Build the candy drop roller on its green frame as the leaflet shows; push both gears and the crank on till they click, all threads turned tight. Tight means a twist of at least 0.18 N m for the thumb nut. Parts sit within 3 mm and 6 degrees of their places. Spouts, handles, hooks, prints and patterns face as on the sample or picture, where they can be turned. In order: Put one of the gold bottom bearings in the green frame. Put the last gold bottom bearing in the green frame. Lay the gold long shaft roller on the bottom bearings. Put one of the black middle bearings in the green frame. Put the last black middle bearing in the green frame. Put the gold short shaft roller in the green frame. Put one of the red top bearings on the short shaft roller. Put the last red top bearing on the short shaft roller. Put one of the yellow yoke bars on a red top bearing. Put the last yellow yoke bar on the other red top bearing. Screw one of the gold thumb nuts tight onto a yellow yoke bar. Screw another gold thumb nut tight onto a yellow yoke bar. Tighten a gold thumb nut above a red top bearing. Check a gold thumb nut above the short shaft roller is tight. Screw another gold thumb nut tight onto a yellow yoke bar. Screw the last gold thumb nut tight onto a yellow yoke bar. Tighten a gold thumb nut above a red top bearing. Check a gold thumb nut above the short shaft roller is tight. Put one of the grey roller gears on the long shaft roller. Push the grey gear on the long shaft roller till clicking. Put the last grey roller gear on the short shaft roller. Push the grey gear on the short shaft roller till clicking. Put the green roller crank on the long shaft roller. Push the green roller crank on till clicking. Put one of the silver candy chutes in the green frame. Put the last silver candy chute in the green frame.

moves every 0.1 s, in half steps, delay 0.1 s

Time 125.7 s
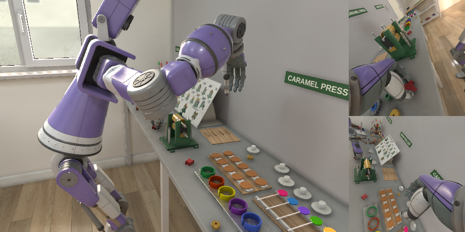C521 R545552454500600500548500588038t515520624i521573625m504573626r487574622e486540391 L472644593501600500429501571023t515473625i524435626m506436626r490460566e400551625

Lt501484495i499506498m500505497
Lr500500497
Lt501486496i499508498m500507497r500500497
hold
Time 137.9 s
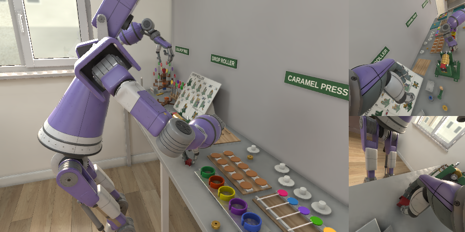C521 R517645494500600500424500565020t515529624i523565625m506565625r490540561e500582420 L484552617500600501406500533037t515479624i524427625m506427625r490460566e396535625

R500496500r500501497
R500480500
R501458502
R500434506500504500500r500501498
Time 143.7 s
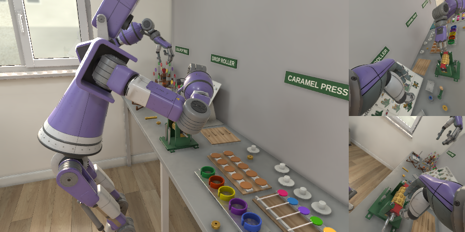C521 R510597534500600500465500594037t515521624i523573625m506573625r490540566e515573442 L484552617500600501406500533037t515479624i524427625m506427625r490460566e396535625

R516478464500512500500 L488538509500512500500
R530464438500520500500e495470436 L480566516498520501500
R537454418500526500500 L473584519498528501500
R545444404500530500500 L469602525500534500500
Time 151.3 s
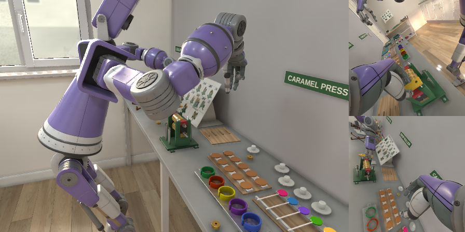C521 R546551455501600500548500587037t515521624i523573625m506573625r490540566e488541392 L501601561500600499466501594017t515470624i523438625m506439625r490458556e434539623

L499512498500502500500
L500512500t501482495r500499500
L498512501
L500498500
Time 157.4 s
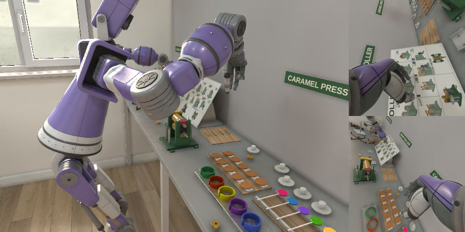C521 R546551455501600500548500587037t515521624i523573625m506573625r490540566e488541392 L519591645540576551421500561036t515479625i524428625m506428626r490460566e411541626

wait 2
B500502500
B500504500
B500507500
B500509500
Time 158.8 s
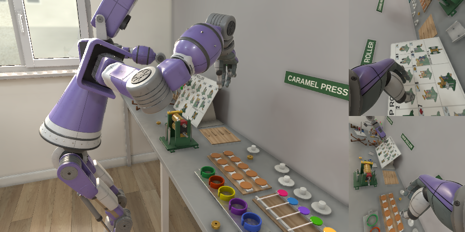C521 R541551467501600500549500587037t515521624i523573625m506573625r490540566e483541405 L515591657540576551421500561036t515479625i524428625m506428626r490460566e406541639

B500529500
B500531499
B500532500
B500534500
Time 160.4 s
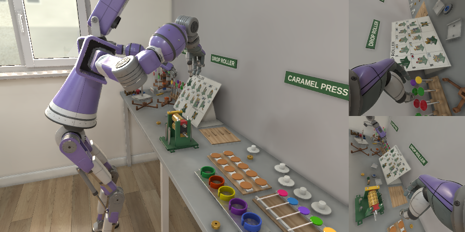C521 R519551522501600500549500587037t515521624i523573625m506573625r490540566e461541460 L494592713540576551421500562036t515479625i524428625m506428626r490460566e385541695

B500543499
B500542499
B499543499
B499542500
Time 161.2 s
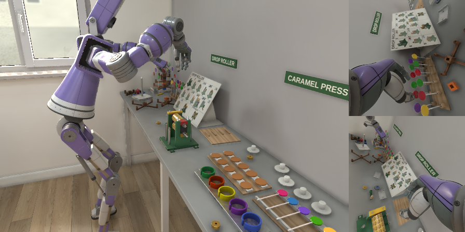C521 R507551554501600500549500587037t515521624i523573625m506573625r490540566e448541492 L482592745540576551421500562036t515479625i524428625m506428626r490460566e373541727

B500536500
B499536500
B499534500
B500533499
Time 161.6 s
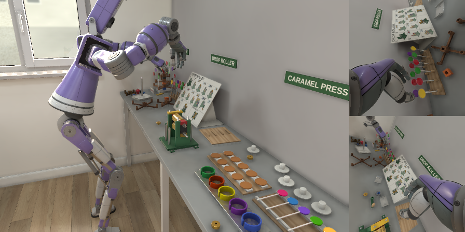C521 R502551568501600500549500587037t515521624i523573625m506573625r490540566e443541506 L477592758540576551422500562036t515479625i524428625m506428626r490460566e368541741

B500530500
B500529500
B500527500
B500525499
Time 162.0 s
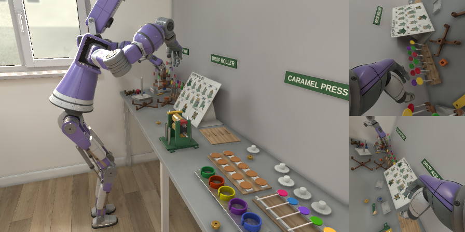C521 R497551580501600500549500587037t515521624i523573625m506573625r490540566e438541518 L472592770540576551422500562036t515479625i524428625m506428626r490460566e363541753

B500523499
B500520500
B500518500
B500516500
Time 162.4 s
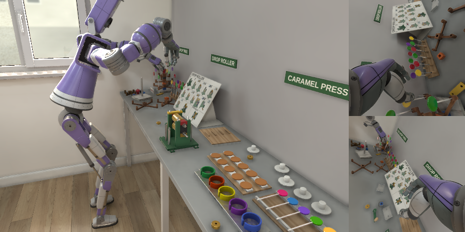C521 R493551589501600500549500587037t515521624i523573625m506573625r490540566e435541527 L469592779540576551422500562036t515479625i524428625m506428626r490460566e360541762

B500514500
B499511500
B499509500
B500506500
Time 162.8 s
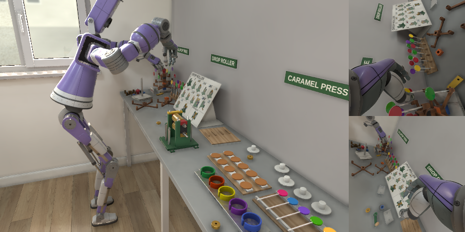C521 R491551594501600500549500587037t515521624i523573625m506573625r490540566e433541532 L467592785540576551422500562036t515479625i524428625m506428626r490460566e358541767

B500504500
hold
hold
hold
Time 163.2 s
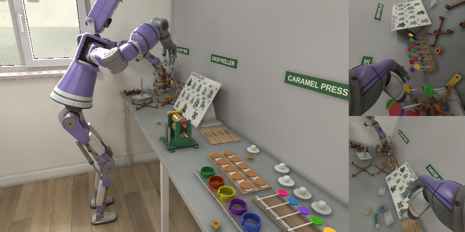C521 R491551596501600500549500587037t515521624i523573625m506573625r490540566e432541534 L466592786540576551422500562036t515479625i524428625m506428626r490460566e357541769

hold
hold
hold
Lt500504500i499494501m500505497
Lt500515501i497483502m499518485
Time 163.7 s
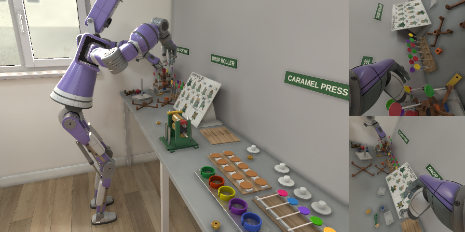C521 R491551596501600500549500587037t515521624i523573625m506573625r490540566e432541534 L466592786540576551422500562036t515479625i524428626m506428626r490460566e357541769

Lt500525500i495473500m500528465
Lt500527498i494474497m501521458
Lt500519497i494485496m501507471
Lm501502487
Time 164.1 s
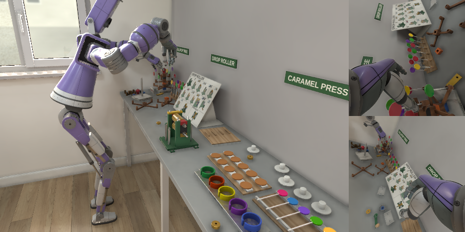C521 R491551596501600500549500587037t515521624i523573625m506573625r490540566e432541534 L466592786540576551422500562064t515506625i518398625m506457584r490460566e357541769

Lm500501494
Li500497499m500500495
hold
hold
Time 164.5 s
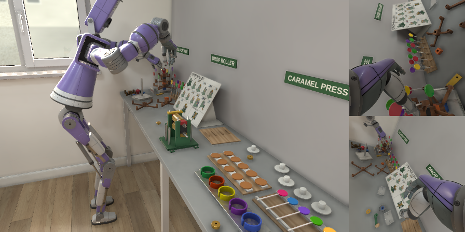C521 R491551596501600500549500587037t515521624i523573625m506573625r490540566e432541534 L466592786540576551422500562070t515512623i515397624m506456575r490460566e357541769

L499520496t500490501i500507501
L498546494t500485501i500512501
L494578489t500485501i500512501
L493602486t500488500i500507499
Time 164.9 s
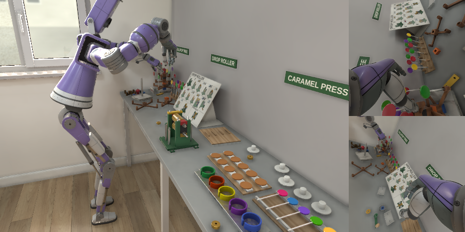C521 R491551596501600500549500587037t515521624i523573625m506573625r490540566e432541534 L466598785540576551422500562054t515500624i515406626m506456574r490460566e358542769

L492618484t500487500i500508499
L494626483500502500500t500487500i500511500
L493622486t500489500i500512500e532536494
L493610488t500501500i500504500
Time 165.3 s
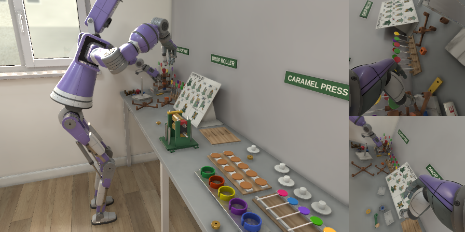C521 R491551596501600500549500587037t515521624i523573625m506573625r490540566e432541534 L465622782540577550422500563033t515485624i515418626m506456574r490460566e361549768

L497582493t500497499i500505499r500500499
L499556496t500501500i500502500r500500501
L500526500t500497500i500505500r500500501
Lt500498500i500503500r500500501
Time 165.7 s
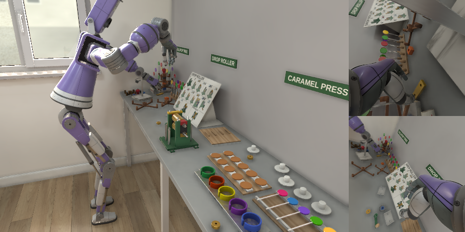C521 R491551596501600500549500587037t515521624i523573625m506573625r490540566e432541534 L464637781540577550422500563028t515483624i515424625m506456574r490460566e366556767

Lt501490499i501510499m500500498r500500497
Lt500499500i500501500m500500501r500500499
L500502500t500494499i500506499m500501500r500500499
L506512504498500501500t499503501i499497501m500500501r500500501e532476499
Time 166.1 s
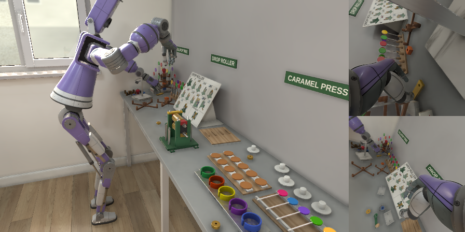C521 R491551596501600500549500587037t515521624i523573625m506573625r490540566e432541534 L464638781540576550422500563020t515478624i516429625m506456574r490460565e367556767

L509524512r500500501e556468496
L514528520e565476491
L511536519t500501500i500499500e555500486
L513530517e540510487
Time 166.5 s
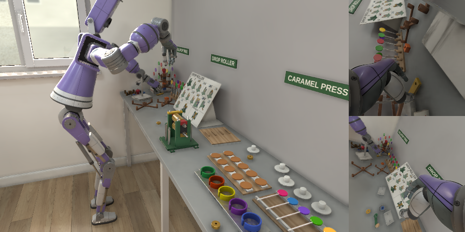C521 R491551596501600500549500587037t515521624i523573625m506573625r490540566e432541534 L466643783540577549422500563023t515480625i515427626m506456574r490460566e376552766

L509524512
L505514507
L503504503
hold
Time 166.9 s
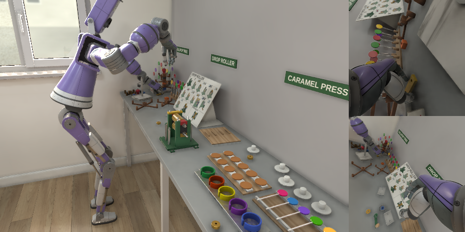C521 R491551596501600500549500587037t515521624i523573625m506573625r490540566e432541534 L467646785540577549422500563023t515480625i515427626m506456574r490460566e382554764

hold
Lt501494500i500506500
hold
Lt500494500i500506500
Lt500495500i500507500
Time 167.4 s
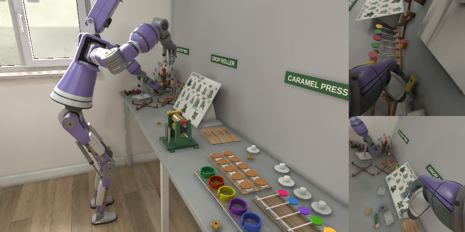C521 R491551596501600500549500587037t515521624i523573625m506573625r490540566e432541534 L467646785540577550422500563016t515475625i515431626m506456574r490460566e382554763

Lt500495500i500507500
Lt501495500i501507500
Lt501500500i501508500
Lt501497499i501506498
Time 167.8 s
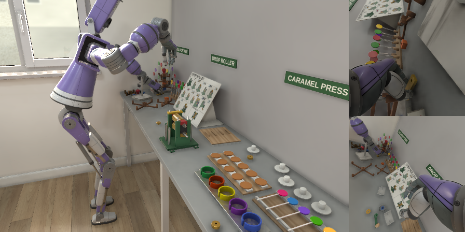C521 R491551596501600500549500587037t515521624i523573625m506573625r490540566e432541534 L468646785540577550422500563010t515471625i515436627m506456574r490460566e382554763

Lt501491497i502511496m500500499r500500499
Lt501484495i502514494m500500497r500500497
Lt502482495i503516495
Lt501485496i502513496m500500497r500500497
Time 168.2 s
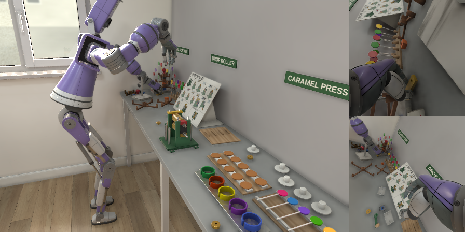C521 R491551596501600500549500587037t515521624i523573625m506573625r490540566e432541534 L467646785540577550422500563008t515471624i515439625m506456572r490460564e382554763

Lt501487497i502512496m500500497r500500497
Lt501486496i502514495m500500497
Lt501487497i502512496m500500497r500500497
L502498495t501485495i502514495m500500497
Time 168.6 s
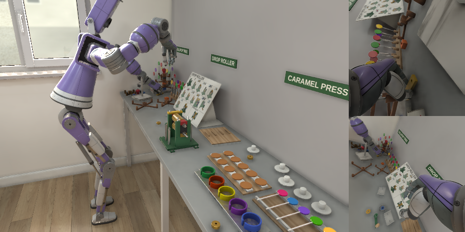C521 R491551596501600500549500587037t515521624i523573625m506573625r490540566e432541534 L467646785540577550422500563008t515471624i515439626m506456569r490460561e382554763

L507492485t502483495i503516495m500500497r500499497
L512484476t501486496i502513496m500500497e478510504
L515478473t501491498i501509498m500500497r500499498
L509468478t501492498i501508497m500499498r500499499
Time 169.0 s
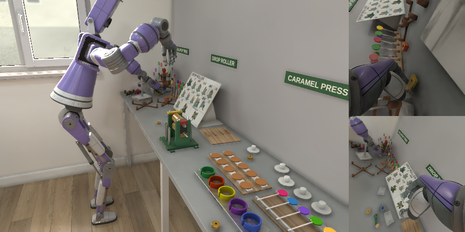C521 R491551596501600500549500587037t515521624i523573625m506573625r490540566e432541534 L469645782540577550422500563008t515470624i516439626m506456565r490459557e380555764

L500454483t501490498i502510497r500499499
L493440492t501488497i502512496r500499499
L487436494t501486496i502513496m500500499
L487436494t501485495i502515495
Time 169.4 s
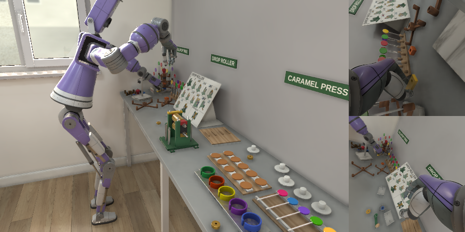C521 R491551596501600500549500587037t515521624i523573625m506573625r490540566e432541534 L469635779540577550422500563009t515471624i516439626m506455563r490457556e373554766

L484438491t501483495i502516495e457480510
L480446480t501484495
L473448467
L473440463
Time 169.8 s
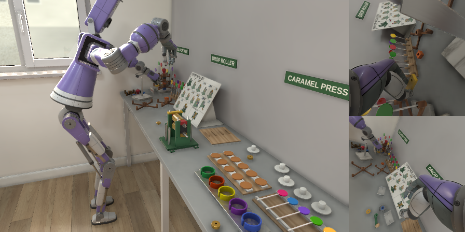C521 R491551596501600500549500587037t515521624i523573625m506573625r490540566e432541534 L465623776540577550422500563008t515470624i515439626m507455563r490457556e364550768

L484426468
L496410472
L504400475
L507400467500504500500
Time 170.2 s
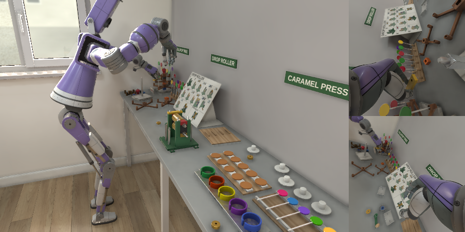C521 R491551596501600500549500587037t515521624i523573625m506573625r490540566e432541534 L462607770540577550422500563008t515470624i515439626m507455562r490457556e355546769

L507418450500506500500
L507446427500512500500
L510478402500516500500
L512498382500522500500e532498501
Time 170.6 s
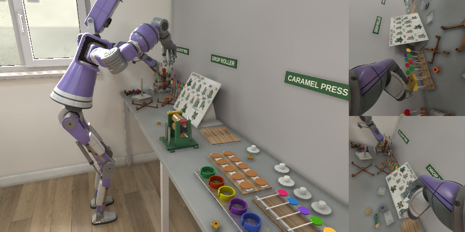C521 R491551596501600500549500587037t515521624i523573625m506573625r490540566e432541534 L463592758543577547426500567008t515470624i515439626m507455562r490457556e354543769

L511506374500522500500
L509506377500522500500
L509508377498524501500
L512506378497524499500
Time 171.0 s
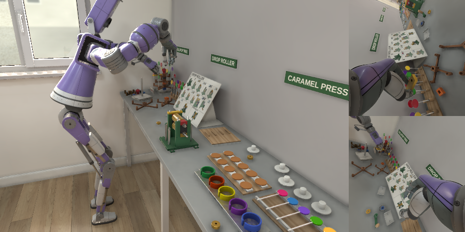C521 R491551596501600500549500587037t515521624i523573625m506573625r490540566e432541534 L466593732550577540437500578008t515470624i515439626m507455562r490457556e362544769

L511506376499524498500e570508489
L511506374500524500500e579510483
L511504376500522500500e585514475
L510506379498522501500
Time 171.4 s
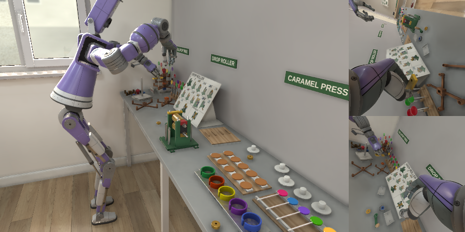C521 R491551596501600500549500587037t515521624i523573625m506573625r490540566e432541534 L468594707556577531451500587008t515470624i515439626m507455562r490457556e376546766

L510504390500520500500
L507506405500518500500
L505502434499514498500
L502500461
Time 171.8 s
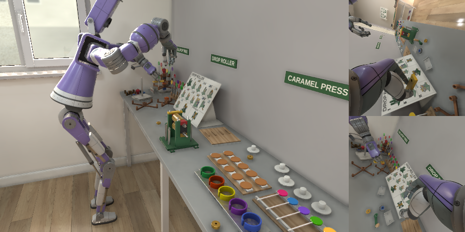C521 R491552596501600500549500587037t515521624i523573625m506573625r490540566e432541534 L470595685560577524463500593008t515470624i515439626m507455562r490457556e393550760

L502500482500504500500
L500500496
hold
hold
hold
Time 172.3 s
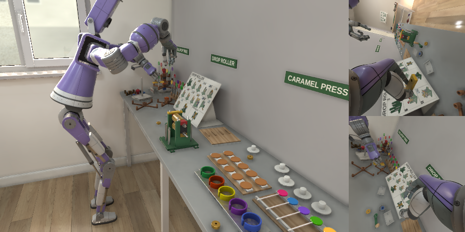C521 R491551596501600500549500587037t515521624i523573625m506573625r490540566e432541534 L470596681560577522466500594008t515470624i515439626m507455562r490457556e396550758

B500498500
B500496500
B499493500
B499490500
